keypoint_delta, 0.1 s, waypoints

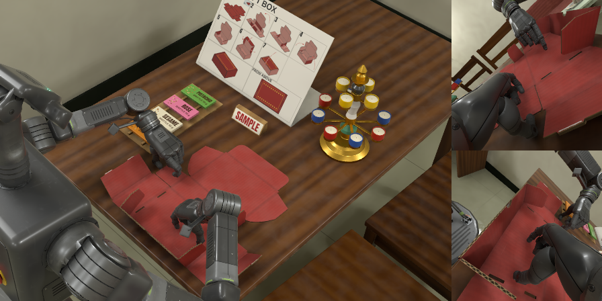R -32 1451 1094, 1 100 -1, -71 2 71, 47, tips 15 4 124, 15 89 125, 6 43 74, -10 40 66, -22 39 60. L -96 1462 1317, 18 97 -18, -69 25 68, 31, tips 16 -15 107, 16 -78 108, 6 -43 75, -10 -40 66, -21 -39 59. Base. Camera 1468, 3 72 69, 100 -5 0

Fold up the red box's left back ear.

R499510501508498490502503496t500499500i500502500m500500500r500500499l501500500 L501496499505498493499499500t500498500i500500500m500500499r500500499l500500500 B501501500
